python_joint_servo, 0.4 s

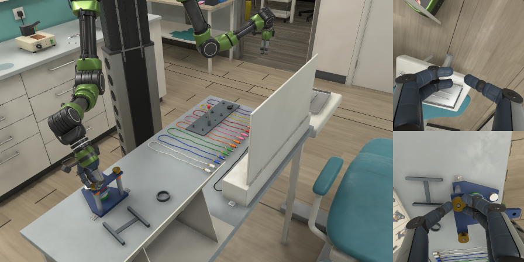R joints 31 26 76 30 -76 130, 613 -471 137, -1 1 -100, -94 -33 1, 15, tips 0 -19 144, 12 14 145, -12 14 145. L joints 74 13 102 -30 -89 -134, 163 709 181, 0 0 -100, -60 80 0, 17, tips 0 18 130, 12 -17 131, -12 -16 130. Torso joints 756. Base. Camera 1532 -634 909, -71 44 -55, 55 84 -3
right.servo_j([0.533, 0.453, 1.328, 0.527, -1.333, 2.271])
right.gripper.move(0.015)
right.move_thumb(0.000, -0.019, 0.144)
right.move_index(0.012, 0.014, 0.145)
right.move_middle(-0.012, 0.014, 0.145)
left.servo_j([1.297, 0.232, 1.784, -0.529, -1.550, -2.343])
left.gripper.move(0.017)
left.move_thumb(0.000, 0.018, 0.130)
left.move_index(0.012, -0.017, 0.131)
left.move_middle(-0.012, -0.016, 0.130)
torso.move(0.756)
base.move(0.000, 0.000, 0.000)

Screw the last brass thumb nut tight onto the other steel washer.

right.servo_j([0.472, 0.388, 1.431, 0.180, -1.142, 2.873])
right.gripper.move(0.003)
right.move_thumb(0.000, -0.020, 0.144)
right.move_index(0.012, 0.015, 0.145)
right.move_middle(-0.012, 0.015, 0.146)
left.move_thumb(0.000, 0.017, 0.130)
left.move_index(0.012, -0.018, 0.131)
